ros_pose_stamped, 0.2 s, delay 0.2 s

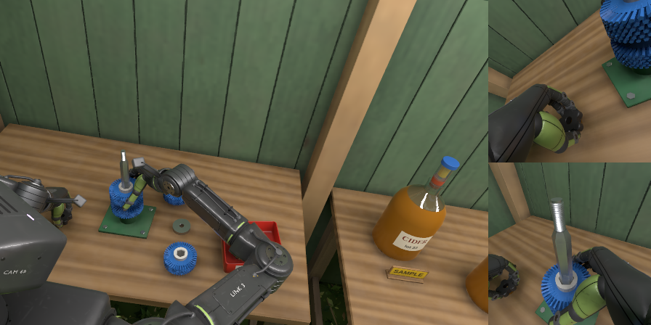R 522 2 890, -18 59 -78, 95 30 1, 96, tips 15 -10 123, 21 105 125, 4 106 125, -12 105 122, -28 103 103. L 453 166 805, 0 0 -100, -98 -22 0, 24, tips 14 -27 124, 26 -66 126, 4 -66 125, -10 -43 56, -22 -42 51. Base. Camera -165 -291 1674, 75 -1 -66, 12 -98 15
right_pose: {position: {x: 0.5216, y: 0.0019, z: 0.8905}, orientation: {x: -0.557, y: -0.763, z: -0.197, w: 0.264}}
right_gripper: {position: 0.0960}
right_thumb: {thumb_x: 0.0152, thumb_y: -0.0103, thumb_z: 0.1233}
right_index: {index_x: 0.0213, index_y: 0.1048, index_z: 0.1245}
right_middle: {middle_x: 0.0038, middle_y: 0.1062, middle_z: 0.1254}
right_ring: {ring_x: -0.0122, ring_y: 0.1051, ring_z: 0.1218}
right_little: {little_x: -0.0282, little_y: 0.1025, little_z: 0.1033}
left_pose: {position: {x: 0.4533, y: 0.1665, z: 0.8050}, orientation: {x: 0.781, y: -0.625, z: -0.001, w: 0.000}}
left_gripper: {position: 0.0240}
left_thumb: {thumb_x: 0.0137, thumb_y: -0.0270, thumb_z: 0.1241}
left_index: {index_x: 0.0259, index_y: -0.0660, index_z: 0.1259}
left_middle: {middle_x: 0.0041, middle_y: -0.0660, middle_z: 0.1251}
left_ring: {ring_x: -0.0103, ring_y: -0.0430, ring_z: 0.0555}
left_little: {little_x: -0.0220, little_y: -0.0421, little_z: 0.0506}
base: {forward: 0.0000, left: 0.0000, turn_left: 0.000}

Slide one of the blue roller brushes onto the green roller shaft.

right_pose: {position: {x: 0.5374, y: -0.0348, z: 0.9327}, orientation: {x: -0.557, y: -0.763, z: -0.197, w: 0.264}}
right_thumb: {thumb_x: 0.0152, thumb_y: -0.0123, thumb_z: 0.1233}
right_index: {index_x: 0.0207, index_y: 0.1065, index_z: 0.1245}
right_middle: {middle_x: 0.0039, middle_y: 0.1061, middle_z: 0.1254}
right_ring: {ring_x: -0.0122, ring_y: 0.1068, ring_z: 0.1216}
right_little: {little_x: -0.0283, little_y: 0.1042, little_z: 0.1023}
left_pose: {position: {x: 0.4533, y: 0.1664, z: 0.8052}, orientation: {x: 0.781, y: -0.625, z: -0.002, w: 0.000}}
left_gripper: {position: 0.0092}
left_thumb: {thumb_x: 0.0141, thumb_y: -0.0489, thumb_z: 0.1171}
left_index: {index_x: 0.0212, index_y: -0.0535, index_z: 0.1221}
left_middle: {middle_x: 0.0059, middle_y: -0.0499, middle_z: 0.1181}
left_ring: {ring_x: -0.0105, ring_y: -0.0433, ring_z: 0.0553}
left_little: {little_x: -0.0212, little_y: -0.0412, little_z: 0.0512}
base: {forward: -0.0001, left: -0.0001, turn_left: 0.000}
